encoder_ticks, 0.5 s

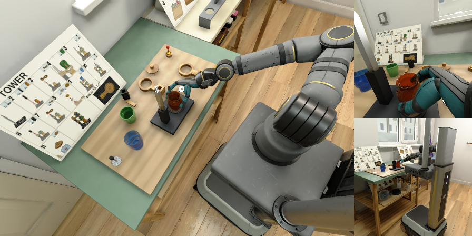R joints 92 86 66 130 -66 10 26, 432 55 832, 1 80 -60, 100 0 1, 54, tips 14 6 104, 18 71 105, 3 72 105. Torso joints 524. Base. Camera 137 320 1486, 33 -29 -90, -77 -64 -8
3093,3025,2801,3531,1292,2157,2346,54,14,6,104,18,71,105,3,72,105,524,0,0,2048

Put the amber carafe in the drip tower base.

3137,3051,2846,3524,1319,2230,2313,73,13,-4,104,18,82,105,3,83,105,524,0,0,2048
